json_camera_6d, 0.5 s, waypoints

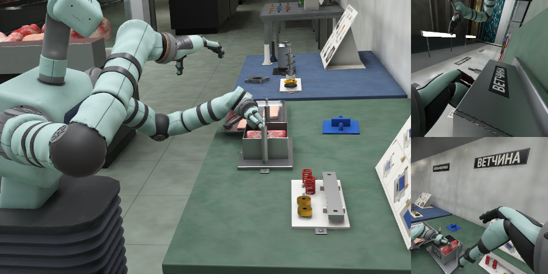R -15 -172 1246, 25 40 88, 89 -45 -5, 81, tips 13 -10 103, 18 89 104, 3 90 105. L 172 -7 1567, 53 76 -37, 15 35 93, 25, tips 12 -13 104, 13 -64 105, 5 -37 52. Base. Camera 558, -6 -95 -31
{"right": {"position": [-0.015, -0.172, 1.246], "rotation": [-0.379, -0.800, 0.465, 0.892, -0.449, -0.046], "gripper": 0.081, "thumb": [0.013, -0.010, 0.103], "index": [0.018, 0.089, 0.104], "middle": [0.003, 0.090, 0.105]}, "left": {"position": [0.172, -0.007, 1.567], "rotation": [-0.836, 0.543, -0.072, 0.147, 0.348, 0.926], "gripper": 0.025, "thumb": [0.012, -0.013, 0.104], "index": [0.013, -0.064, 0.105], "middle": [0.005, -0.037, 0.052]}, "base": [0.000, 0.000, 0.000]}

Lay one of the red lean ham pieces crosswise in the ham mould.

{"right": {"position": [-0.015, -0.171, 1.246], "rotation": [-0.379, -0.800, 0.465, 0.892, -0.449, -0.045], "gripper": 0.081, "thumb": [0.013, -0.010, 0.103], "index": [0.018, 0.089, 0.104], "middle": [0.003, 0.090, 0.105]}, "left": {"position": [0.172, -0.007, 1.567], "rotation": [-0.840, 0.538, -0.072, 0.141, 0.344, 0.928], "gripper": 0.030, "thumb": [0.013, -0.009, 0.104], "index": [0.013, -0.067, 0.105], "middle": [0.005, -0.037, 0.053]}, "base": [0.000, 0.000, 0.000]}
